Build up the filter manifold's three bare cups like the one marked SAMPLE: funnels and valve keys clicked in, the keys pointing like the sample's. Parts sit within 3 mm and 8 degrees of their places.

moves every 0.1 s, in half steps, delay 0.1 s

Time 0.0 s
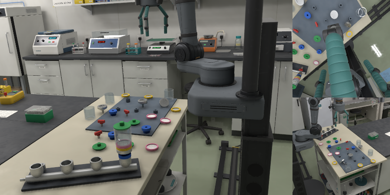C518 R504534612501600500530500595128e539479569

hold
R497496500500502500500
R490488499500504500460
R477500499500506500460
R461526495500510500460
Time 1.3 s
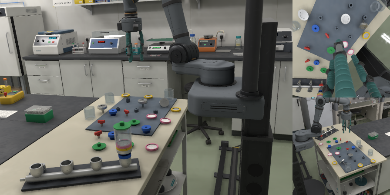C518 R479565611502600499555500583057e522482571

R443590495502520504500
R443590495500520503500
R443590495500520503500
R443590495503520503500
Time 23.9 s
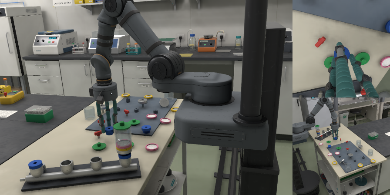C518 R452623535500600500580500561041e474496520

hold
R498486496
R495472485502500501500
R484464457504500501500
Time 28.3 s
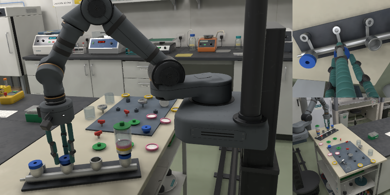C518 R424617464500600502580499560041e463499468

R501508498500500500514
hold
hold
hold
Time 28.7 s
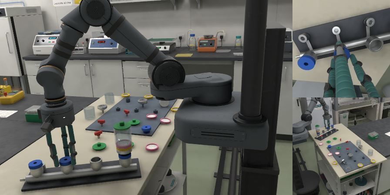C518 R424618464500600502580499560051e462500467

hold
hold
R500488500
R502474501
R509462511
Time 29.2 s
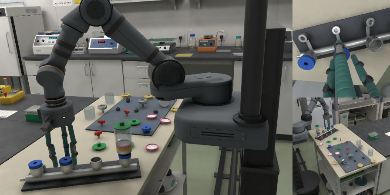C518 R424617464500600502580499560055e463499467

R520458526500500500504
R536468550
R553484570498500499500
R562496581498500499497
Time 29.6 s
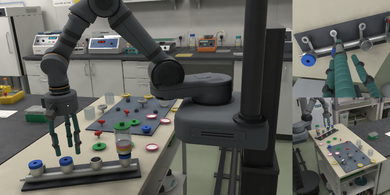C518 R429609469499600502580499560059e470493472

R565502584
R564504585
R564506585
R565508586
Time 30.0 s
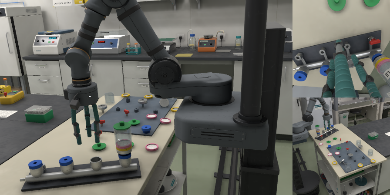C518 R442609487499600501580500560056e477488483

R567508585
R565508584
R562508581
R553508567e517498536
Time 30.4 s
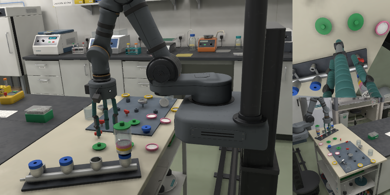C518 R457611505499600500580500560056e484485496

R542508555e511502518
R536506544e511504512
R540506551e513504522
R553510570e518506540
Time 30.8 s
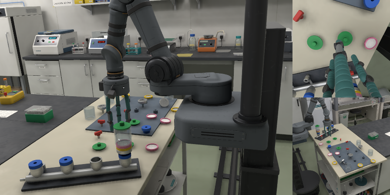C518 R467613517499600500580501560056e488485503

R562512581e522508554
R565514584e527512558
R564516582e528516556
R560520577e526522552
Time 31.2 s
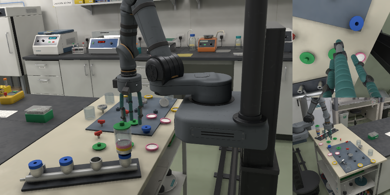C518 R479615533499600500580501560056e493487514

R550522565e520526547
R537526549e514524539
R523528531e506526527
R510524516e498520520
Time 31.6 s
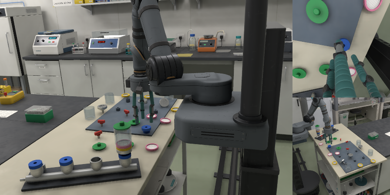C518 R490620547499600499580501560056e498492525

R502516504
hold
R500502500
hold
